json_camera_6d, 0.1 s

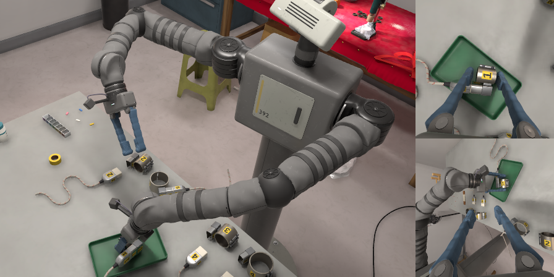R -219 29 1228, 28 96 6, -72 17 67, 49. L -246 317 1290, -36 51 78, 61 -51 61, 57. Camera 1956, 8 -72 -69
{"right": {"position": [-0.219, 0.029, 1.228], "rotation": [-0.636, 0.234, -0.735, -0.719, 0.167, 0.675], "gripper": 0.049}, "left": {"position": [-0.246, 0.317, 1.290], "rotation": [-0.707, -0.696, 0.124, 0.607, -0.508, 0.611], "gripper": 0.057}}

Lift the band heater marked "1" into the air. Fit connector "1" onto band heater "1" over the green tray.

{"right": {"position": [-0.219, 0.029, 1.228], "rotation": [-0.636, 0.234, -0.735, -0.719, 0.167, 0.675], "gripper": 0.049}, "left": {"position": [-0.228, 0.291, 1.262], "rotation": [-0.707, -0.696, 0.124, 0.608, -0.509, 0.609], "gripper": 0.057}}
